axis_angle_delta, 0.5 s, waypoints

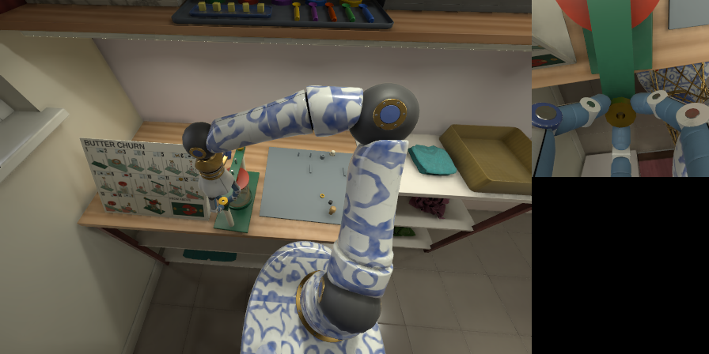R 299 307 197, 0 0 -100, -64 -77 0, 22, tips 0 -19 146, 17 9 146, -16 10 145. Base. Camera 12 155 737, 58 4 -81, 7 -100 0

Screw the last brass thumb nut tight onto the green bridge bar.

position: 0.0 0.0 -0.2; rotation: 0.00 0.01 -1.00 61.1; gripper: 0.8; thumb: 0.0 0.7 -0.3; index: -0.9 -0.7 -0.4; middle: 0.6 -0.6 -0.4
base: 0.0 0.0 0.0
